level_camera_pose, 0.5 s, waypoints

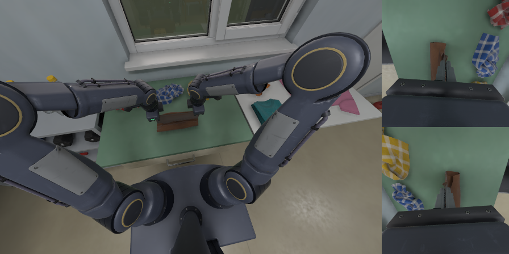R 24 543 408, -4 97 25, 17 25 -95, 2. L -172 535 372, -4 97 25, -17 -25 95, 2. Base. Head -10 60. Camera 1432, 0 87 49, 100 0 0
R506636352496597525517525405002 L457634343496597525483475595002 B500500500 E500500

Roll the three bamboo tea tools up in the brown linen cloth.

R508639343495595532517533407003 L459637333494594532484467593003
